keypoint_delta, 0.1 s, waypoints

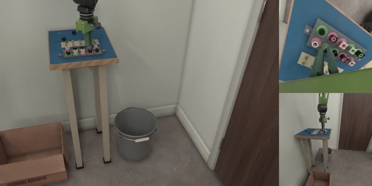R -227 576 1189, 0 100 0, -48 0 -88, 12. Camera 1401, 2 58 81, 100 -4 0

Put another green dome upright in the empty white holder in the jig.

R499501500500499496504499504
